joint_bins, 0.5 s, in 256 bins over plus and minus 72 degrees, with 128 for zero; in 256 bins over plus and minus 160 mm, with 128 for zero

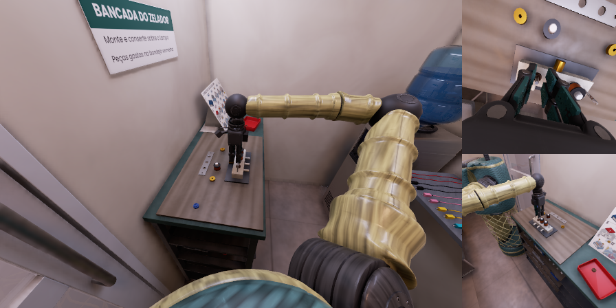R joints 137 72 51 126 -75 -87 2, 556 -367 108, 0 1 -100, 73 -69 0, 21. Torso joints 563. Head -34 38. Camera 122 -49 544, 65 -44 -62, -56 -83 0

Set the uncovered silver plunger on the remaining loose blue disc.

126 128 126 129 125 131 128 47 128 128 128
